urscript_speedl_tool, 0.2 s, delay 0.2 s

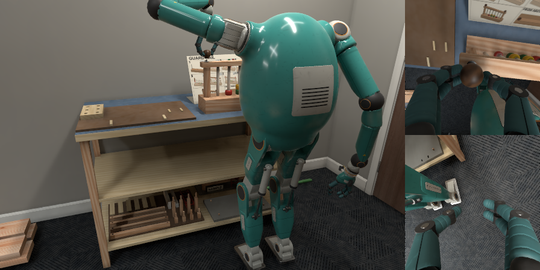R 682 823 1229, -22 94 25, 98 21 6, 39, tips 0 -29 145, 12 28 147, -12 28 147. L 22 130 1475, 0 100 0, 93 0 36, 34, tips 0 26 145, 12 -26 146, -12 -25 146. Base. Camera 1237, 0 37 93, 100 1 0

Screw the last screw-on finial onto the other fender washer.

speedl(in_tool([0.000, 0.000, 0.000, 0.00, 0.00, 0.00]), a=5) # right
rq_move(175) # right
set_thumb([0.000, 0.000, 0.000]) # right
set_index([0.000, 0.000, 0.000]) # right
set_middle([0.000, 0.000, 0.000]) # right
speedl(in_tool([0.000, 0.001, 0.022, 0.00, 0.00, 0.00]), a=5) # left
rq_move(217) # left
set_thumb([0.000, 0.000, 0.000]) # left
set_index([0.000, 0.000, 0.000]) # left
set_middle([0.000, 0.000, 0.000]) # left
set_base([0.000, 0.000, 0.00])
